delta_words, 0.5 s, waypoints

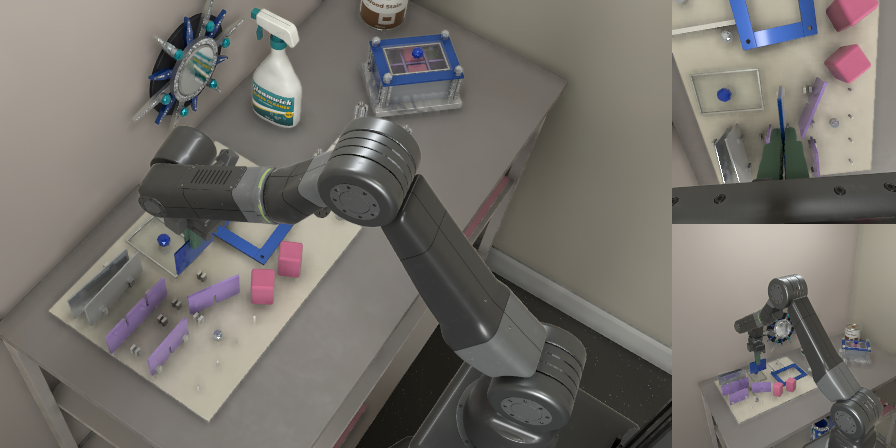R -143 1277 801, 0 100 0, 80 0 -60, 2. Base. Camera 1445, 6 83 55, 100 -8 0

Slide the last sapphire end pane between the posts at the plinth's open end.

R right 82 up 33 away 83 tipnear 1 cw 20 tipleft 1 close 2
